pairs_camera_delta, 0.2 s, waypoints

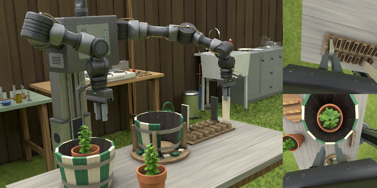R -164 96 1474, 5 97 22, -75 -10 65, 30. L 490 24 2068, 5 98 22, -77 17 -61, 11. Base. Camera 684, -4 -97 -22

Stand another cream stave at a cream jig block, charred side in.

R: position x=-1 y=+0 z=+0 | L: position x=-4 y=-55 z=-13 rotation rx=+0.0 ry=+0.0 rz=+0.1 grip=-11 | base forward=+0 left=+0 turn_left=+0.0
